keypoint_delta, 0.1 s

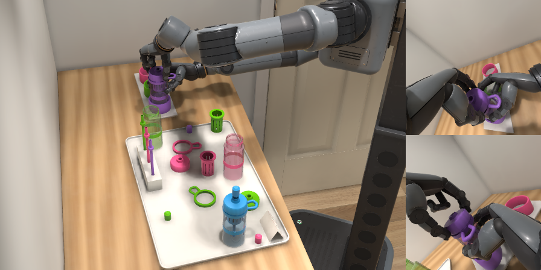R -141 1093 1562, -57 25 -78, -81 0 59, 51, tips 17 13 124, 27 80 125, 6 80 125, -14 43 57. L -144 1036 1559, 0 100 -1, 68 -1 -74, 51, tips 16 -10 123, 26 -77 125, 6 -77 124, -13 -41 57. Camera 1183, 0 64 77, 100 0 0

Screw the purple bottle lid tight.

R499500501489500509513501492t502530494i499485498m500486497r500500500 L500501500476500503523500499t501484498i499510498m500508498r500500500
